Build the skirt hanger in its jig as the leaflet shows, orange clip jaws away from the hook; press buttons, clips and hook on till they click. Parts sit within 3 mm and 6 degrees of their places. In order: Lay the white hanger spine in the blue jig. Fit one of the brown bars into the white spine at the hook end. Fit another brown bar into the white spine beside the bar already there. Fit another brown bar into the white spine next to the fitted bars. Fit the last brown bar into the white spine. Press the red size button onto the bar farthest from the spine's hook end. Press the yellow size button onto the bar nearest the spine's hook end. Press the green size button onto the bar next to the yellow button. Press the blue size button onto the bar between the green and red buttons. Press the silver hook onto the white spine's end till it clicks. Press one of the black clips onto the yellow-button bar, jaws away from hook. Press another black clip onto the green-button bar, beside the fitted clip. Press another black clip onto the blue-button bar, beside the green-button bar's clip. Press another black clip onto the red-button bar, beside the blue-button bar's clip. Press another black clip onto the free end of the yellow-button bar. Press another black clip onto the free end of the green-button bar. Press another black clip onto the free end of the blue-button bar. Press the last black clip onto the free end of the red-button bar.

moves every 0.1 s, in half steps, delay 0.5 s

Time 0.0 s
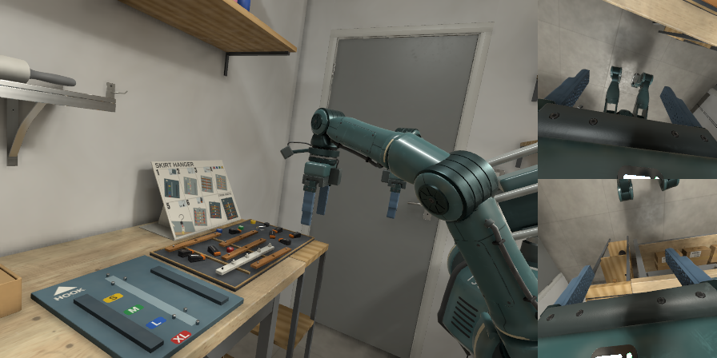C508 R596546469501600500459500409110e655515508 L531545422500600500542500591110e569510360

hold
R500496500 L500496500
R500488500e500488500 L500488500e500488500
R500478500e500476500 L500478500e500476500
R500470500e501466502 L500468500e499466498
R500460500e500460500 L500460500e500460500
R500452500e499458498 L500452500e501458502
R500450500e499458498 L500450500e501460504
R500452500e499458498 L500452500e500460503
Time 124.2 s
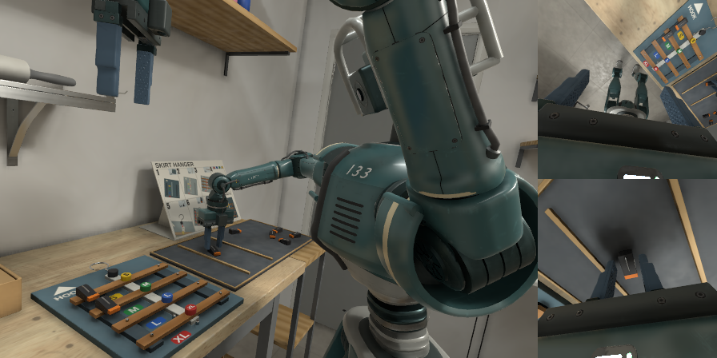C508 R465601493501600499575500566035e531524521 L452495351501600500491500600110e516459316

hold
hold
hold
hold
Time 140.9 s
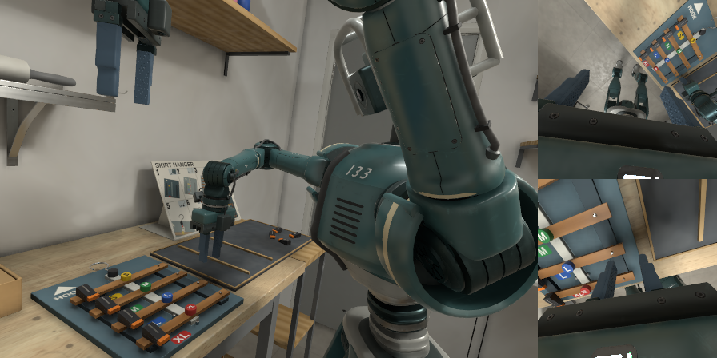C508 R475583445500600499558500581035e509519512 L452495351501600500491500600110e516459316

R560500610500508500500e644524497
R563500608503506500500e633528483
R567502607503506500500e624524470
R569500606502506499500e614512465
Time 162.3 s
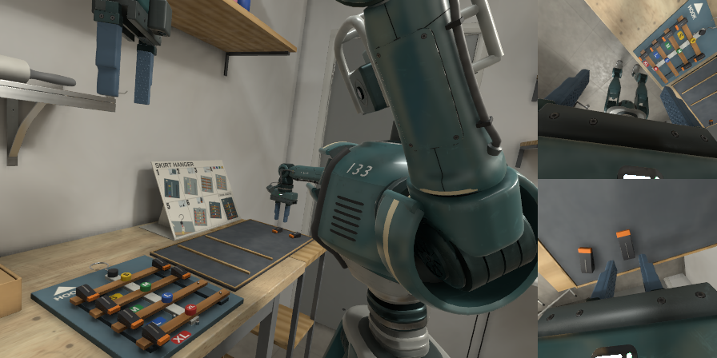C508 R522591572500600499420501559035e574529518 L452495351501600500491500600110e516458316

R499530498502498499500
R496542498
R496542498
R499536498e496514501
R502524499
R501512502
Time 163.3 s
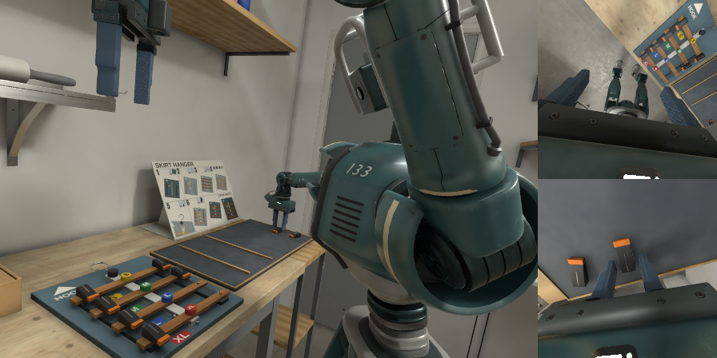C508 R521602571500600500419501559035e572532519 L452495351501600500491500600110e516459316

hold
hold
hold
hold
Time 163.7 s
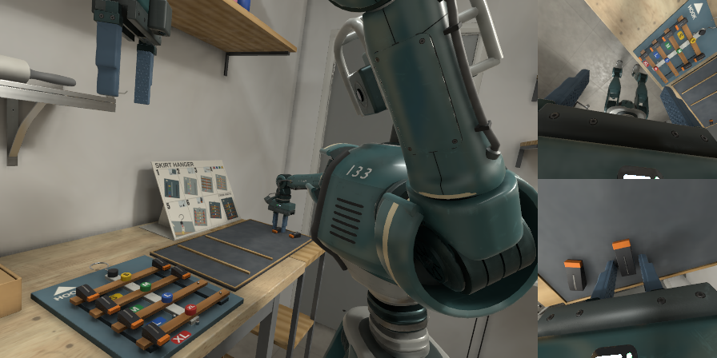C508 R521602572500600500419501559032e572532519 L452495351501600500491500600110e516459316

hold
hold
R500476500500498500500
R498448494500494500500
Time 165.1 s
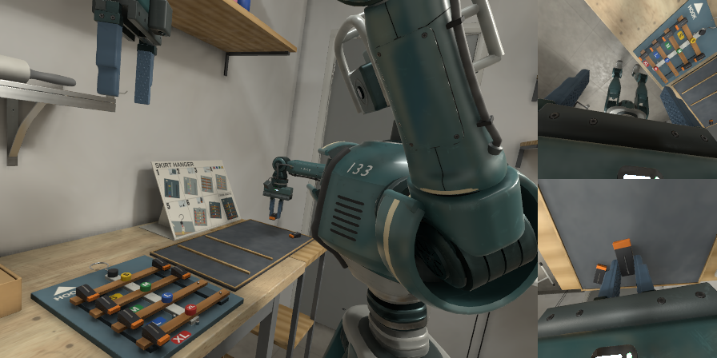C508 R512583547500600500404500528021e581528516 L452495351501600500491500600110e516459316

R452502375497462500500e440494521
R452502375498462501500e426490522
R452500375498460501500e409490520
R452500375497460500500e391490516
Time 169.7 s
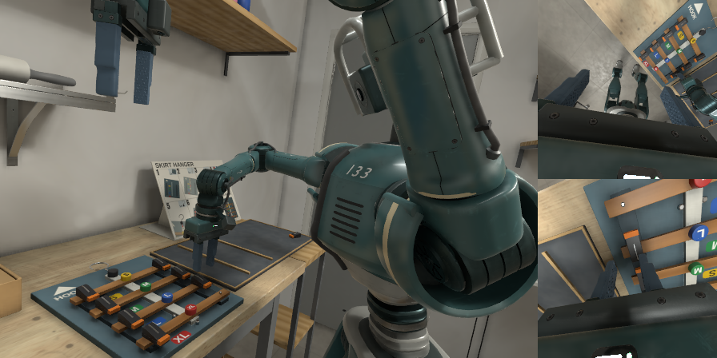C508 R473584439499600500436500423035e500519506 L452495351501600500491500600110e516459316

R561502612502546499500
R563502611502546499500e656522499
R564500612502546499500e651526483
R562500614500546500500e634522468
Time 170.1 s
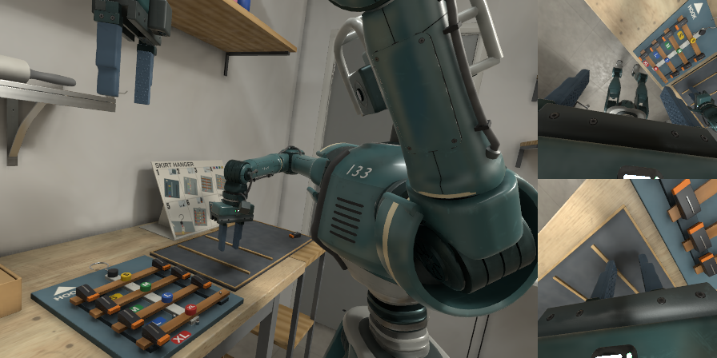C508 R487583464500600500413500450035e530522521 L452495351501600500491500600110e516459316

R562502614500546500500e618514460
R563502611502546499500e597510458
R561500612502546499500e578506460
R561500612502546499500e559502465
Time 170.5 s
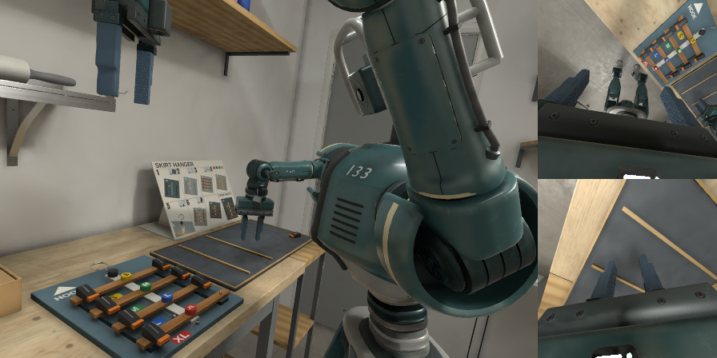C508 R499583485500600500402500479035e565527521 L452495351501600500491500600110e516459316

R560500610502546499500e544502471
R561500612502546499500e533500477
R563502611500546500500e521500484
R563502611500546500500e511500491
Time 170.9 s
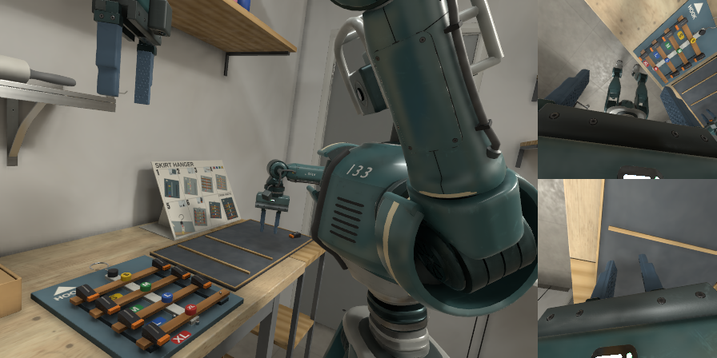C508 R512583510500600499401500515035e588529512 L452495351501600500491500600110e516459316

R560502610502546499500
R559510609502544499500e490500507
R553520598502540499500e485510509
R534534564502530499500
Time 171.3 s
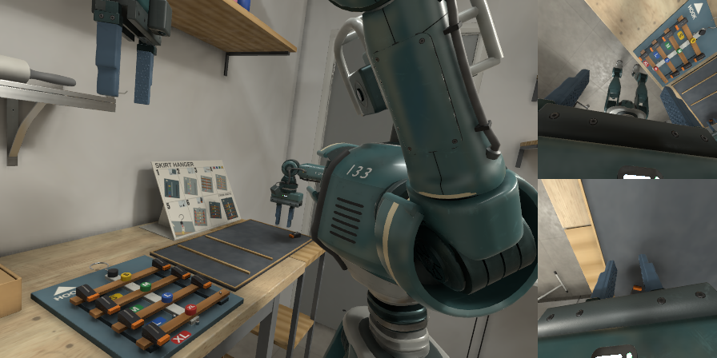C508 R526583534500600499412500548035e596530506 L452495351501600500491500600110e516459316

R514542532502518499500
R501528512
hold
hold
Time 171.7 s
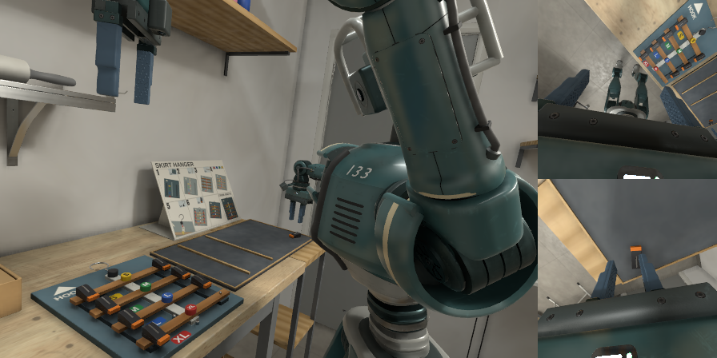C508 R539585558500600499433501574035e594530507 L452495351501600500491500600110e516459316

hold
hold
hold
R499520498
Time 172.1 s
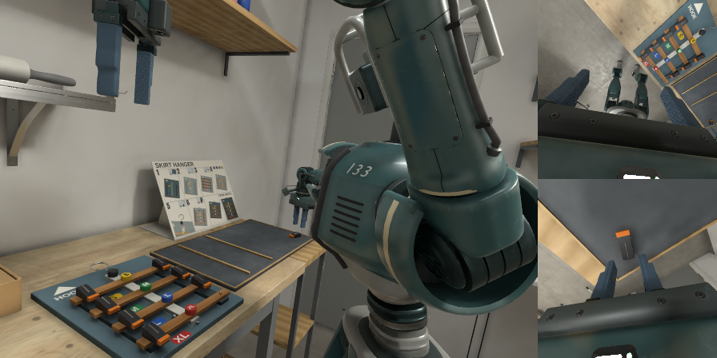C508 R541591562500600499440501580035e593532508 L452495351501600500491500600110e516459315

R498538497501500502500
R496544498
R499540498e497518500
R500530500
R500518500
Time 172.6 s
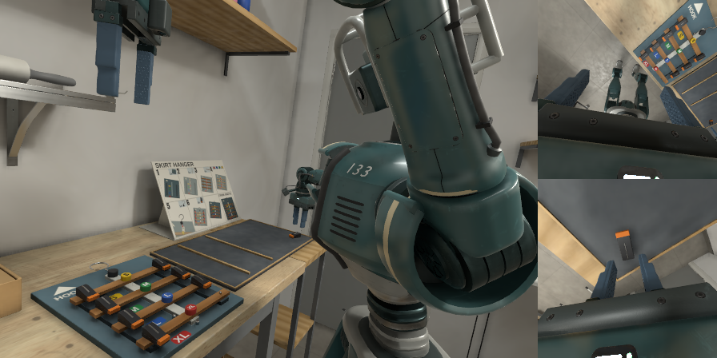C508 R541594562500600499439501579035e593532508 L452495351501600500491500600110e516459315

R500508500
hold
hold
R500500500500500500477
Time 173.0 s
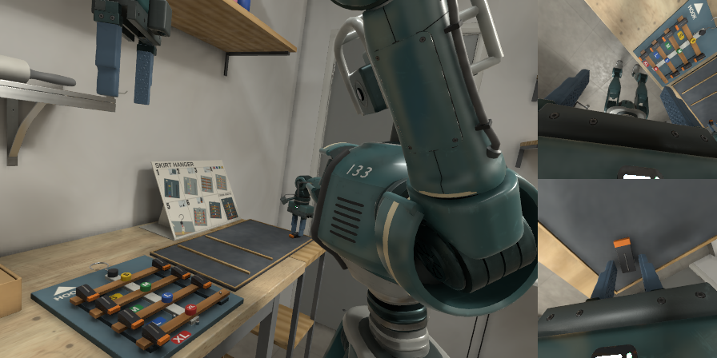C508 R540602561500600500440500580035e592535508 L452495351501600500491500600110e516459316

hold
hold
hold
hold
hold
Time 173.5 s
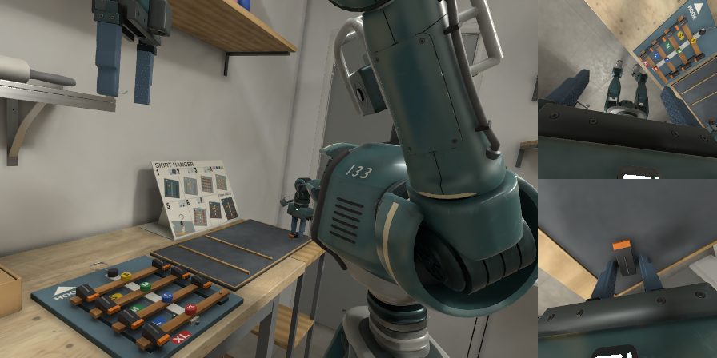C508 R540602561500600500439500580030e592535508 L452495351501600500491500600110e516459316

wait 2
R500474500500498500500
R496446495500494500500
R483424475500480500500e509476498
R465416451500466500500e509482495
R444438424500458500500
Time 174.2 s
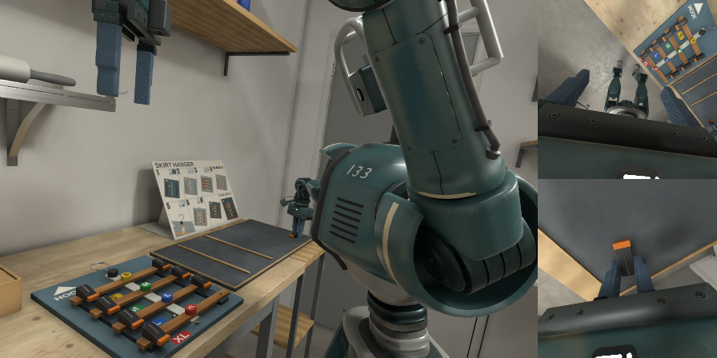C508 R540602561500600500439500580021e592535508 L452495351501600500491500600110e516459316

R430470402499456498500
R424490392497454500500e487498510
R423498390498454501500e477504515
R423502390498456501500e469502522
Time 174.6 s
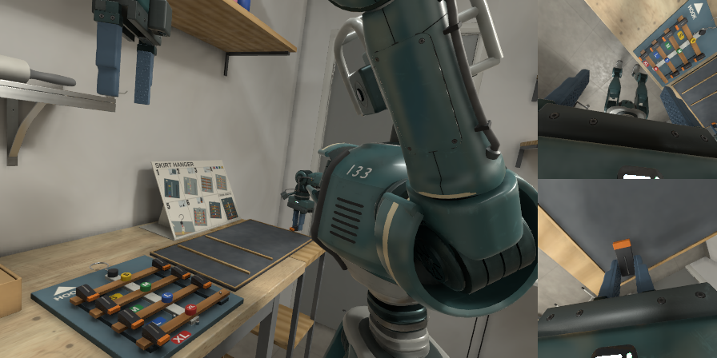C508 R538589558499600500431500572021e594531507 L452495351501600500491500600110e516459316

R425502389498454501500e458496527
R429500385498454501500e448496530
R434500382497454500500e430496534
R440500382497456500500e423494534
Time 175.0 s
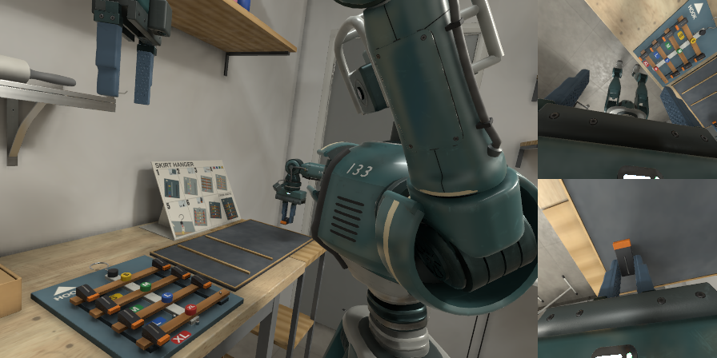C508 R521583533500600500409500541021e592529509 L452495351501600500491500600110e516459316

R444502379498454501500e412488533
R450500377498454501500e395490528
R457500372500454500500
R461500374498456501500
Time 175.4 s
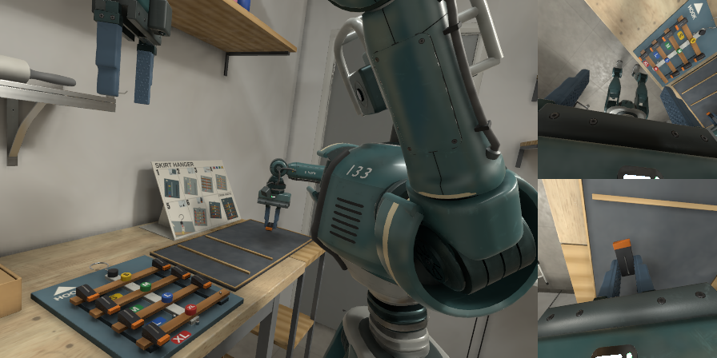C508 R505583508500600500400500507021e580528516 L452495351501600500491500600110e516459316

R466500370497456500500
R473500370497456500500
R476500370498454501500
R477500369498454501500e340478439
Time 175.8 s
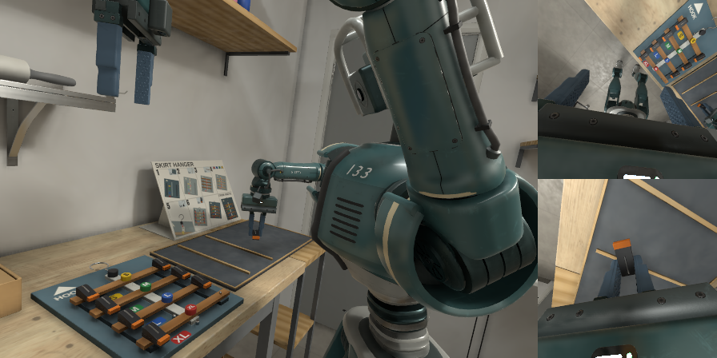C508 R496583484500600500403500476021e557525522 L452495351501600500491500600110e516459316

R477502369500456500500e343478417
R477510371500456500500e357486403
R480522382498458501500
R486538423498470501500
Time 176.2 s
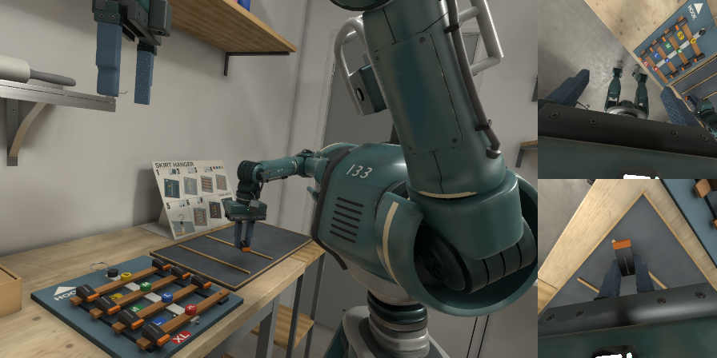C508 R489583456501600500417501444021e523521519 L452495351501600500491500600110e516459316

R493546465498482501500
R495530491
R497512500
R498502501500500500500
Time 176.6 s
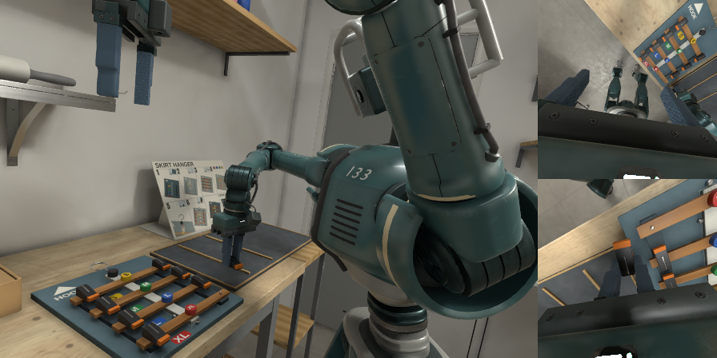C508 R485585428501600501441501420021e492518498 L452495351501600500491500600110e516459316

hold
hold
R498506501
R497514502502500499500
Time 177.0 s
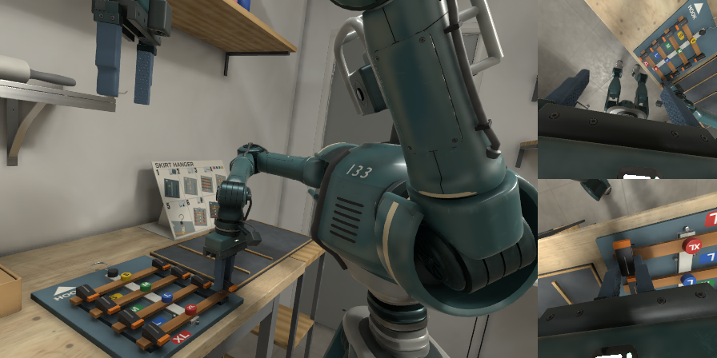C508 R483592420500600500451500413021e488522494 L452495351501600500491500600110e516459316

R497516502
R497516500
R500524500
R500532500
R500528500
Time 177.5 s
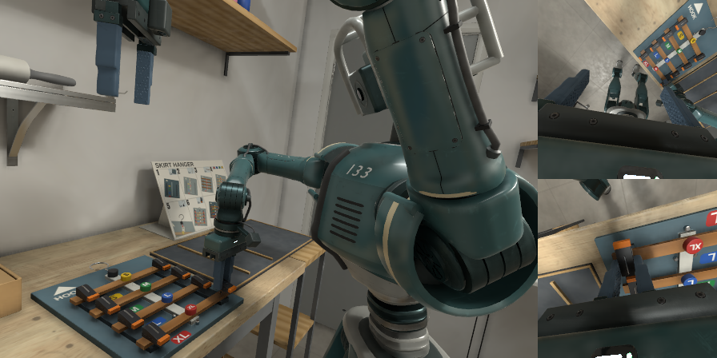C508 R483593420500600500451501413021e487523493 L452495351501600500491500600110e516459316

hold
hold
hold
R501514502
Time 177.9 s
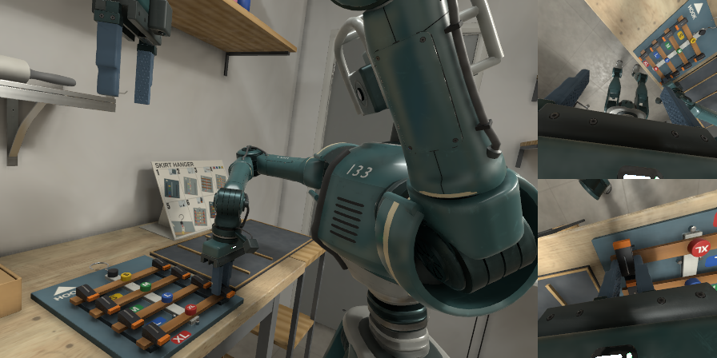C508 R483596420500600501451501413021e487524493 L453495351500600500491500600110e516459316

R501502502
R501500502
R500500500500500500514
hold
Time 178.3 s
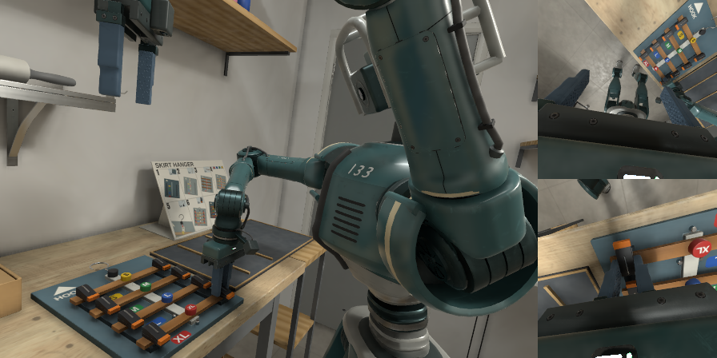C508 R483596420500600500451500413021e487524493 L453495351500600500491500600110e516459315

R500498500
hold
hold
hold
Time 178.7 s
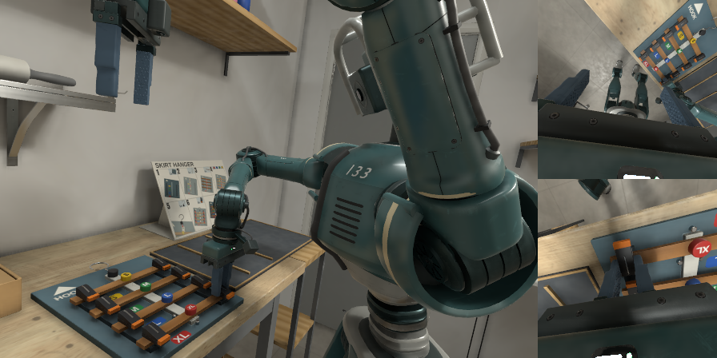C508 R483596420500600500451500413028e487524493 L453495351501600500491500600110e516459316

R500482500
R500460500e501474502 Le501500502
R500434500e504460502
R500412500
R500404500
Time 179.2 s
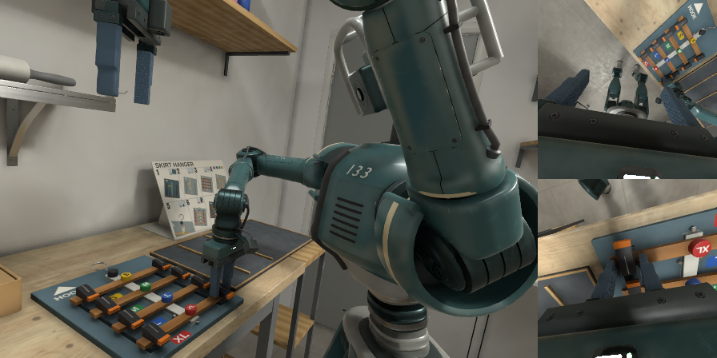C508 R483596420501600500451501413035e487524493 L452495351501600500491500600110e516459316

R500406500
R500428500
R500452500
R500476500
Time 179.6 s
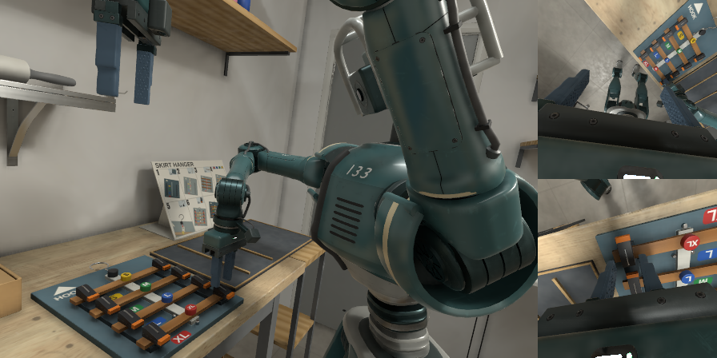C508 R483582420500600500451500413035e488517494 L452495351501600500491500600110e516459316

hold
hold
hold
hold
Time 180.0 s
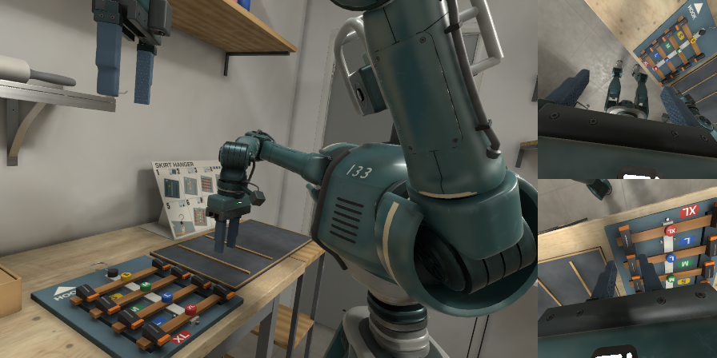C508 R483567420500600500451500413035e490510495 L452495351501600500491500600110e516459316

hold
R499502498
hold
hold
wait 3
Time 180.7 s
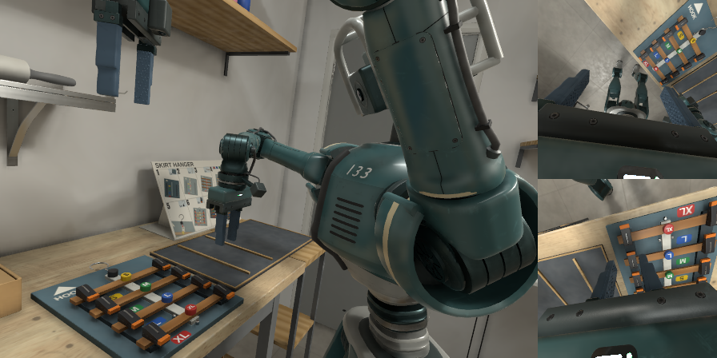C508 R483565420500600501451501413035e490509495 L452495351501600500491500600110e516459316

hold
hold
hold
hold
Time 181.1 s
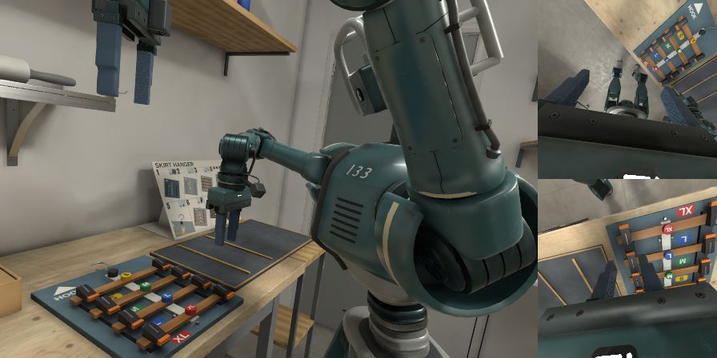C508 R483565420500600501451501413035e490509495 L452495351501600500491500600110e516459316

hold
hold
hold
hold
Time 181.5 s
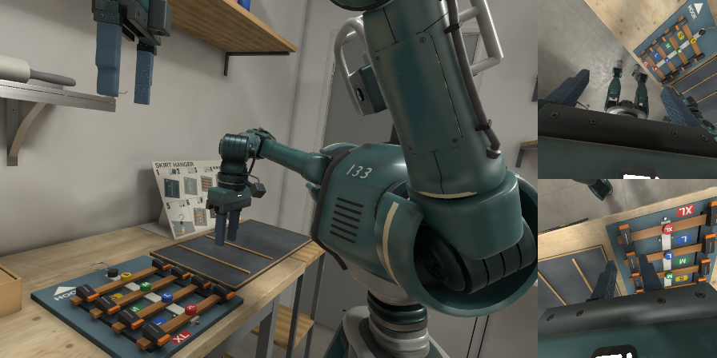C508 R483565420500600501451501413035e490509495 L452495351501600500491500600110e516459316

done
